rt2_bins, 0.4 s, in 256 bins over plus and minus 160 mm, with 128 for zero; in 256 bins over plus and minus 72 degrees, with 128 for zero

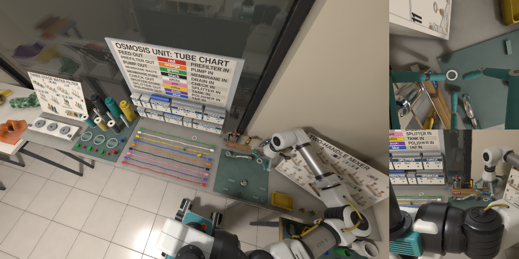R 555 -247 27, -1 0 -100, -73 68 1, 42, tips 0 -27 167, 24 14 167, -24 14 167. Base. Camera 97 16 976, 47 19 -86, 36 -93 -1

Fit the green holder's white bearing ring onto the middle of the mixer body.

0 130 129 114 128 127 121 194 128 128 128 128 128 128 128 128 128 128 128 128
